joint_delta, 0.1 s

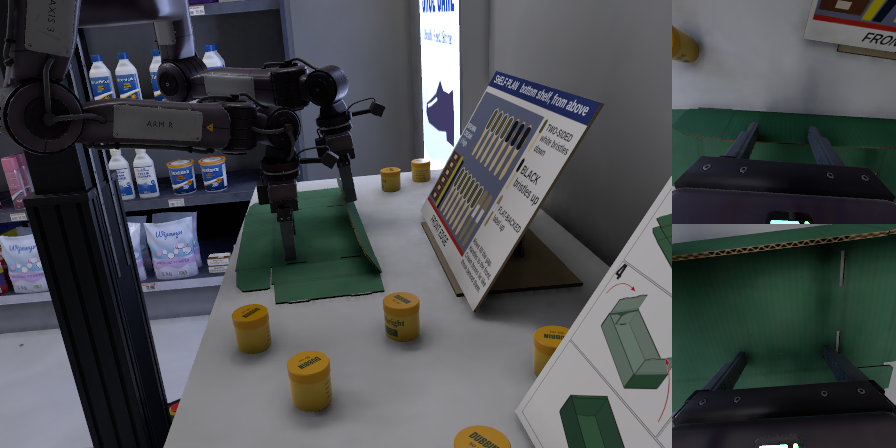R joints -19 13 -35 103 4 -81 30, 277 -74 15, 0 0 -100, 4 -100 0, 109. L joints -4 6 -33 97 6 -84 29, 397 56 61, 13 0 -99, 2 -100 1, 70. Torso joints 865. Base. Camera 354 -1036 389, 1 94 -34, 100 -4 -8

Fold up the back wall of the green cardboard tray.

R510503491478509508511501 L487485511476492491490500 T499 B500500500
